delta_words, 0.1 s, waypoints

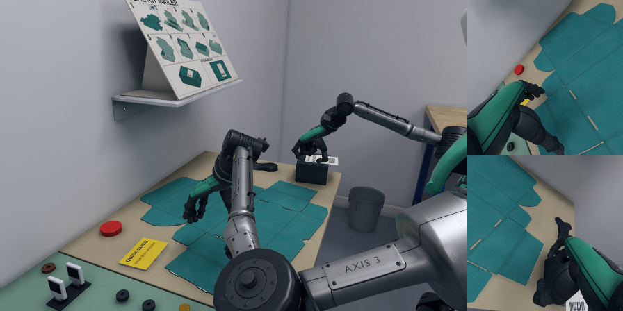R 257 415 992, 9 99 -7, -80 11 59, 27, tips 16 18 107, 16 76 107, 7 44 74, -10 40 66, -21 39 59. L -37 423 657, 10 99 -8, 80 -13 -58, 96, tips 15 12 123, 21 -106 124, 4 -106 125, -13 -107 122, -28 -104 102. Base. Camera 521, 0 37 93, 100 -1 0

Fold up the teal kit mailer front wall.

R left 62 down 8 away 8 tipnear 1 ccw 1 tipright 1 open 3t500498500i500501500m500500500r500500500l500500500 L left 45 down 26 near 31 tipright 1 B500500500
